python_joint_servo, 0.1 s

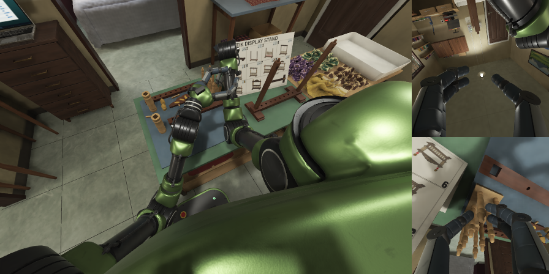R joints 16 35 97 -19 -94 -140, 664 -408 120, 18 10 -98, -50 87 0, 21, tips 0 -20 145, 12 17 147, -12 19 147. L joints -50 13 123 -15 -26 -83, 422 -278 362, 10 -97 23, 95 17 27, 39, tips 0 29 145, 12 -28 146, -12 -27 146. Torso joints 485. Base. Head -26 61. Camera 93 -30 673, 43 -21 -88, -43 -90 0
right.servo_j([0.284, 0.611, 1.686, -0.339, -1.639, -2.442])
right.gripper.move(0.021)
right.move_thumb(0.000, -0.020, 0.145)
right.move_index(0.012, 0.017, 0.147)
right.move_middle(-0.012, 0.019, 0.147)
left.servo_j([-0.866, 0.228, 2.153, -0.257, -0.462, -1.442])
left.gripper.move(0.039)
left.move_thumb(0.000, 0.029, 0.145)
left.move_index(0.012, -0.028, 0.146)
left.move_middle(-0.012, -0.027, 0.146)
torso.move(0.485)
base.move(0.000, 0.000, 0.000)
head.move(-0.449, 1.067)

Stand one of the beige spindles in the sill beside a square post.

right.servo_j([0.282, 0.606, 1.678, -0.340, -1.626, -2.437])
right.gripper.move(0.011)
right.move_thumb(0.000, -0.015, 0.145)
right.move_index(0.012, 0.011, 0.147)
right.move_middle(-0.012, 0.013, 0.147)
left.gripper.move(0.040)
head.move(-0.447, 1.067)
